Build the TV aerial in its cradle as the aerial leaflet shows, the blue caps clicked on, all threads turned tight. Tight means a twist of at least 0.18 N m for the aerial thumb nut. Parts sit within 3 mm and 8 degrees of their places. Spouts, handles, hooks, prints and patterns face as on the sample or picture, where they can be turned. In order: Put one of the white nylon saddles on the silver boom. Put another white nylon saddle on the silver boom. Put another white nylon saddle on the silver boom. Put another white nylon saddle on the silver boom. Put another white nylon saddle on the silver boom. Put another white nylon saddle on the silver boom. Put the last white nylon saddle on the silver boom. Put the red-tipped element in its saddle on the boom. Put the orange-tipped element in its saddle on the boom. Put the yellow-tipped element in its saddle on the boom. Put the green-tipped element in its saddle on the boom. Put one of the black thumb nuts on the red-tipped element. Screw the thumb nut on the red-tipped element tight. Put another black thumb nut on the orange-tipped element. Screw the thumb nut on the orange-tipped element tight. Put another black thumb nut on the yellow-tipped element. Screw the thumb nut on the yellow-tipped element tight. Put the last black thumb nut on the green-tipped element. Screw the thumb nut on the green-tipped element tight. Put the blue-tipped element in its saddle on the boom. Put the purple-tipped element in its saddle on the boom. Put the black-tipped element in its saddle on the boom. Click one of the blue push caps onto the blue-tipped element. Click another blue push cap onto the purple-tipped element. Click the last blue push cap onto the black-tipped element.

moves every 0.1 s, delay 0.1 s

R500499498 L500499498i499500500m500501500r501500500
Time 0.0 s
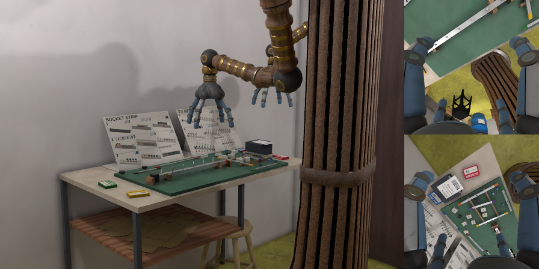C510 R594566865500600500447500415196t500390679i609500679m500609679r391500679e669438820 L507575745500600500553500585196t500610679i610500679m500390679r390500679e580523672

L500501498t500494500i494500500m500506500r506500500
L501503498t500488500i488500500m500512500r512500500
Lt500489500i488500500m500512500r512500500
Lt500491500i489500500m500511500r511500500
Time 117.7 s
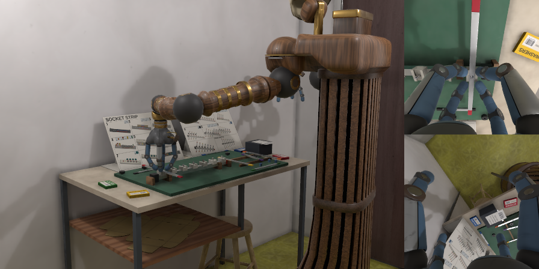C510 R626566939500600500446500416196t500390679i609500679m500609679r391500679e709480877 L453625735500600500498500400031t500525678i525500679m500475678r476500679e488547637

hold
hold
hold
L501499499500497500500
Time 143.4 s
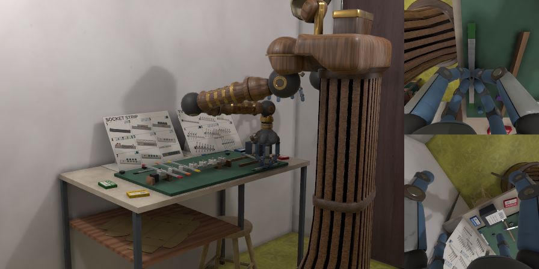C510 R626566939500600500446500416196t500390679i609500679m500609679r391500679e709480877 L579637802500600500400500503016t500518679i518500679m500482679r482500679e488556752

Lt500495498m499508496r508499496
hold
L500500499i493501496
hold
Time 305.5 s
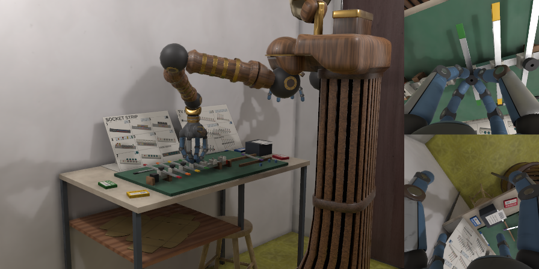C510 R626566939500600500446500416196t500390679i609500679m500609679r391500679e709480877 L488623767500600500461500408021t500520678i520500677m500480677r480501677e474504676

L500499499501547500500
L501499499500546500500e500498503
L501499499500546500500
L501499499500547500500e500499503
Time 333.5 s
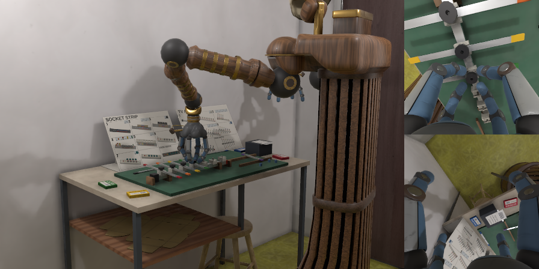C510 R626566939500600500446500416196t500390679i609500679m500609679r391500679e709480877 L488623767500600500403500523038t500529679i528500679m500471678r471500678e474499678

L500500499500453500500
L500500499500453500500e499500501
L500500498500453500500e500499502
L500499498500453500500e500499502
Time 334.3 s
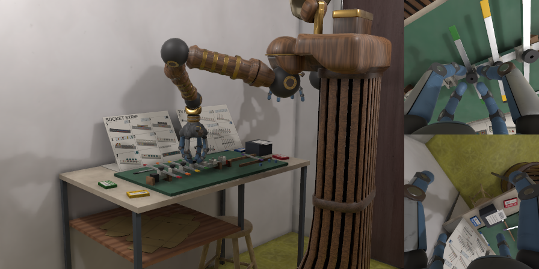C510 R626566939500600500446500416196t500390679i609500679m500609679r391500679e709479877 L488623767500600500465500406038t500529679i529500679m500471678r471500678e474498679

L501500498500453500500
L501499498500453500500e500500504
L500500499500453500500
L500500499500453500500e499501501
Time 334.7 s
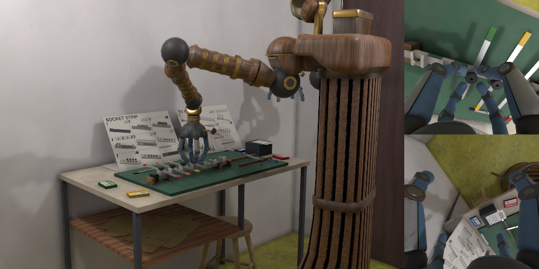C510 R626566939500600500446500416196t500390679i609500679m500609679r391500679e709480877 L488623767500600500535500406038t500529679i529500679m500471678r471500678e475498679

L500500498501453500500e500500501
L500500498501453500500
L501500499500453499500t500497500i498500500m500502500r502500500e499501502
L501501499500453499500t500491500i492500500m500507500r507500500
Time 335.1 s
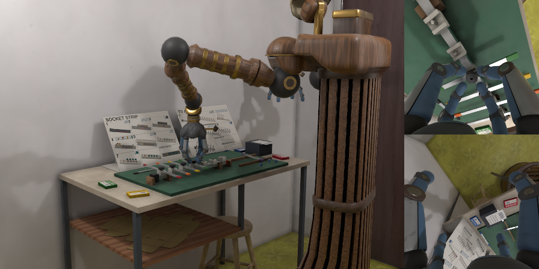C510 R626566939500600500446500416196t500390679i609500679m500609679r391500679e709480877 L488623767500600500589500454038t500529679i529500679m500471678r471500678e475498679

L500501499500454500500t500488500i488500500m500511500r511500500e499500502
L500501498500468501500t500490500i488500500m500512500r511500500
L500499499500487501500t500500499i497500500m500505500r505500500
Lt500494497i493500496m500506497r505500497
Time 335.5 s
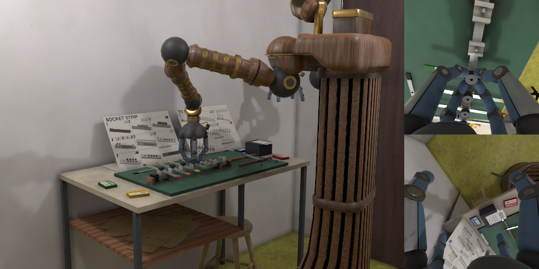C510 R626566939500600500446500416196t500390679i609500679m500609679r391500679e709479877 L488624767500600500599500515022t500520680i521500680m500478680r479500680e474498680

Lt500488493i485500490m499514491r513500491
Lt500485493i481499489m499517489r517500490
L500500498501512500500t500487494i483499491m500516491r515500492
L500499498501528500500t500487493m500516491r515500492e500502499
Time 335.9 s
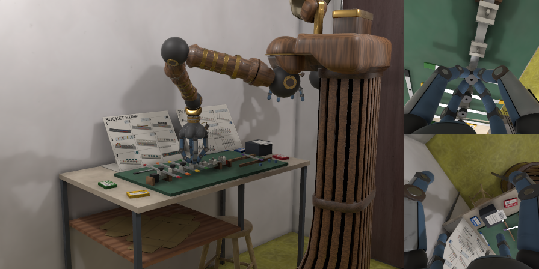C510 R626566939500600500446500416196t500390679i609500679m500609679r391500679e709479877 L488624767500600500599500517021t500520679i520500679m500479679r479500679e474498680

L500499498500539500500t500486492i481500489m501518489r518500490
L500499499500545500500t500485491i479500488m500521488r520500489e500501503
L500499499500547500500t500484491i478501487m500522487r521500488
L500499499500547500500e499502501
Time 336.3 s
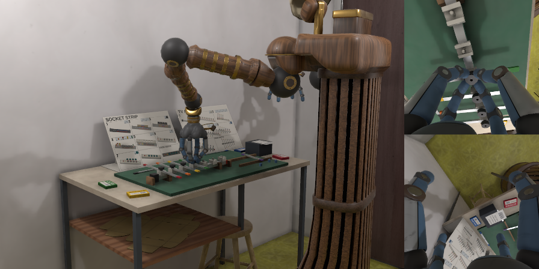C510 R626566939500600500446500416196t500390679i609500679m500609679r391500679e709479877 L488624767500600500593500464020t500519679i520499679m500479679r480500678e474498679

L500499499500547500500e499500502
L500499499500547500500m501522487
L500499499500547501500e500500503
L500499499500547501500
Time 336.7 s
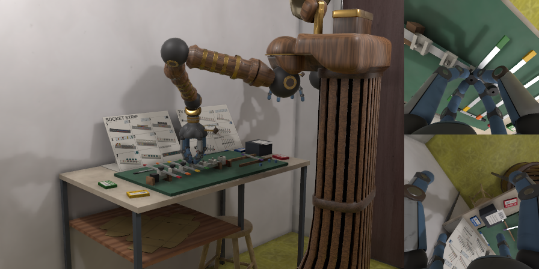C510 R626566939500600500446500416196t500390679i609500679m500609679r391500679e709479877 L488624767500600500546500411020t500519679i519500679m500479679r480500678e474499679

L501499499500547500500e499501500
L501499499500547500500
L500499499500547500500e500499502
L500499499500547500500
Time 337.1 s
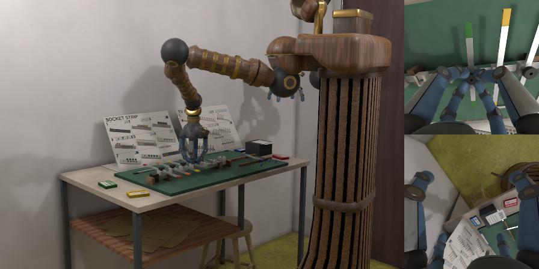C510 R626566939500600500446500416196t500390679i609500679m500609679r391500679e709479877 L488624767500600500475500403020t500519679i520500679m500479679r480500678e474499679

L501499499500547500500e499501500
L501499499500547500500
L500499499500548500500e499501500
L500499499501548500500e500500500
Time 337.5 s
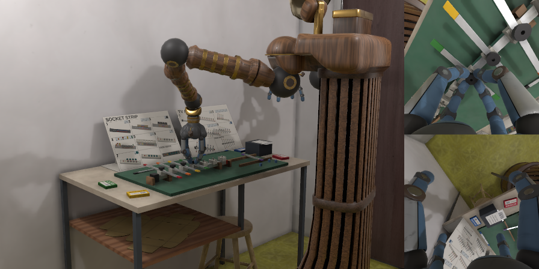C510 R626566939500600500446500416196t500390679i609500679m500609679r391500679e709479877 L488624767500600500417500443020t500519679i520499679m500479679r480500678e474499679

L501499499500547500500
L501499499500547500500e500500502
L501499499500546500500t500488494i484502491m503517491r516499491
L501499498500543500500t500489494i484503492r515498492e500500501
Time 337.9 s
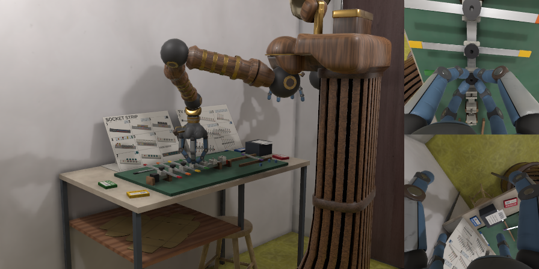C510 R626566939500600500446500416196t500390679i609500679m500609679r391500679e709479877 L488624767500600500401500512020t500519679i519498679m498479679r480502678e474499679

L501499498500541500500t500487493i483504490m505518489r518497490
L501499499500540500500t500485492i482506489m508521488r521495488e499502500
L501499499500534500500t500484491i481508489m511523487r523492487
L501499498500522500500i480511488m513523487r522490487
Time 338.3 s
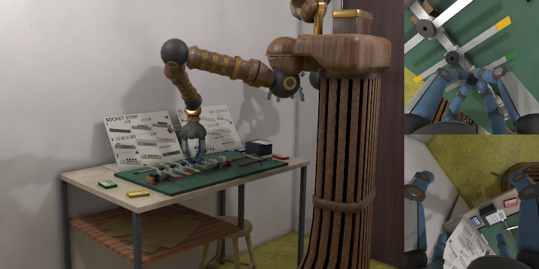C510 R626566939500600500446500416196t500390679i609500679m500609679r391500679e709480877 L488624767500600500427500568021t500520679i518495678m493479678r479506678e474499679

L501499498500511500500i479513487m514522487r520486488
L500499498500507500500t499484491i479515487m515522487r520484488e500498502
L500499498500507499500
L500499498500507499500t499485492i478514487m517523487r519482489
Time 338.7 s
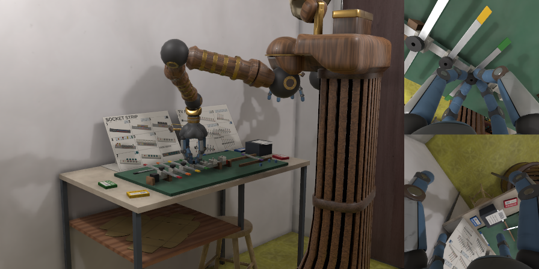C510 R627566940500600500446500416196t500390679i609500679m500609679r391500679e709480877 L488624768499600500443500582020t500519679i519493679m493479678r481508678e474499679

L501499497500506500500
Lt499486492i479510487m512524486r520482488
hold
hold
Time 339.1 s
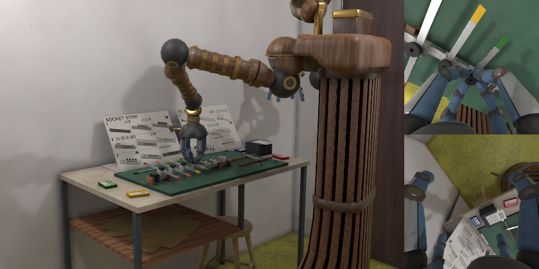C510 R626566939500600500446500416196t500390679i609500679m500609679r391500679e709480877 L488624768500600500450500586020t500517678i519500678m499478679r481507678e474499679

Lt499492496i487504493m504515492r513493493
Lt500499499i498501499m501503499r502498499
Lt500501500i501500500m500499500r499500500
Lt500501500i502501500m501499500r498499500
Lt500502500i502501500m501498500r498498500
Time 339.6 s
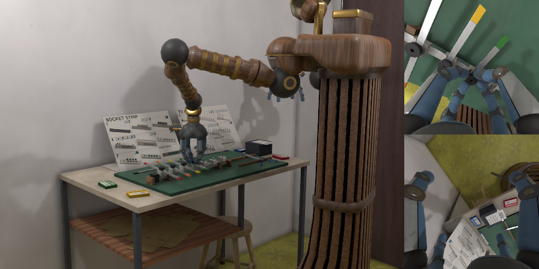C510 R626566939500600500446500416196t500390679i609500679m500609679r391500679e709480877 L488624767500600500450500587023t500519679i520499679m498476680r479509678e474499679

Lt500502500i502501500m501498500r498498500
Lt500508500i507500500m501493500r493496500
Lt500513499i510500500m501492499r489494500
L500499499t500513499r492495500
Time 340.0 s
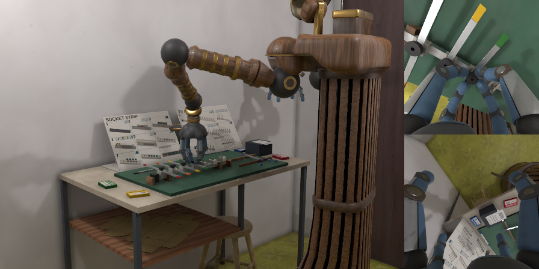C510 R626566939500600500446500416196t500390679i609500679m500609679r391500679e709480877 L488624767500600500450500587033t500525679i525500679m499473680r474506678e474499679

Lt500505500r496496500
Lt500499501m501499500r499498501
hold
hold
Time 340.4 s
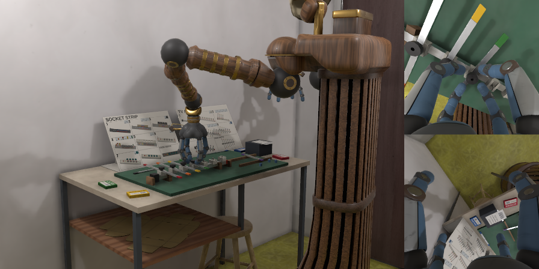C510 R626566939500600500446500416196t500390679i609500679m500609679r391500679e709480877 L488624767500600500451500587046t500533679i531500679m500468679r468501678e474499679

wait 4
L500497499
L501489499501499500500
L502480503501498500500t500497500i497500500m500503500r503499500
L505475517500494500500t500495500i495500500m500505500r506499500e502486517
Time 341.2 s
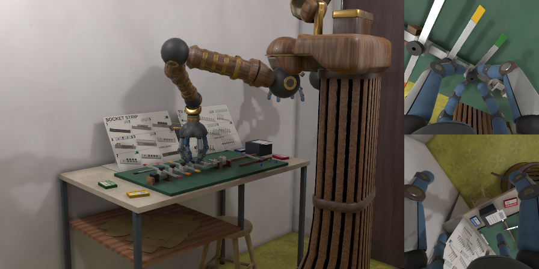C510 R626566939500600500446500416196t500390679i609500679m500609679r391500679e709480877 L488622768500600500450500587044t500532679i531500679m500468679r468501679e475498678

L510476534500490500500t500495500i495500500m500505500e496501527
L512482546500488500500t500496500i495500500m500505500r505500500e492516535
L512490550500488500500t500493496i490500495m500510495r511500495e494516546
L513495552500488500500t500499500i498500500m500502500r502500500e497511552
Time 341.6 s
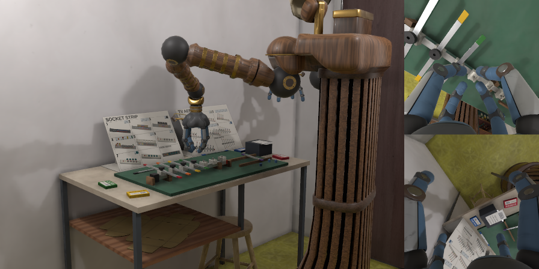C510 R627566939500600500446500416196t500390679i609500679m500609679r391500679e709480877 L492612781500600500439500579034t500526679i526500679m500473679r473500679e474498688

L515497552500488500500e501507555
L515498551500488500500e504508555
L514499551501488500500e506510552
L514499552501488500500e509510552
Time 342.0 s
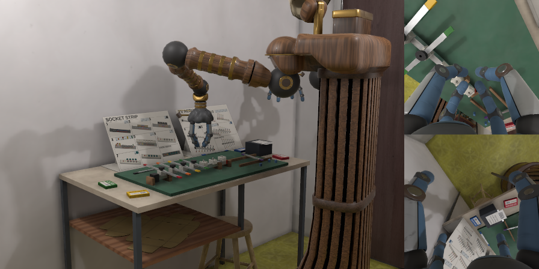C510 R626566940500600500446500416196t500390679i609500679m500609679r391500679e709479877 L497611805500600499425501566030t500525679i524500679m500475679r476500679e473501711

L514499552501487500500e512509552
L514499552501487501500e514511550
L514499551501488501500e516512548
L514499551501488501500e519512548
